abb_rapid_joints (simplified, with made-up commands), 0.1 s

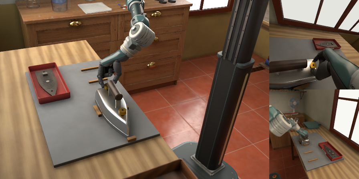R joints 28 42 -73 104 -2 -75 124, 480 -136 93, 22 22 -95, 71 -71 0, 7, tips 11 34 123, 17 65 125, 6 45 63, -10 43 56, -22 42 51. Torso joints 900. Base. Camera 946 622 669, -51 -66 -55, -81 59 5
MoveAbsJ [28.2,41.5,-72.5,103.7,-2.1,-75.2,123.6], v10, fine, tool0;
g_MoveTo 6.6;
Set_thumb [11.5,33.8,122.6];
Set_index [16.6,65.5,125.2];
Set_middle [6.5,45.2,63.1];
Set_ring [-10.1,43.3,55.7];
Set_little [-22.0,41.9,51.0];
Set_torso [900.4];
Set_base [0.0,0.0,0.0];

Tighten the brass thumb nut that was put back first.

MoveAbsJ [28.1,41.6,-72.3,103.8,-2.1,-75.8,124.0], v20, fine, tool0;
g_MoveTo 0.0;
Set_thumb [29.7,75.3,97.3];
Set_index [25.0,22.4,99.7];
Set_middle [6.5,45.3,63.1];
Set_ring [-10.2,43.6,55.5];
Set_little [-21.5,41.4,51.3];
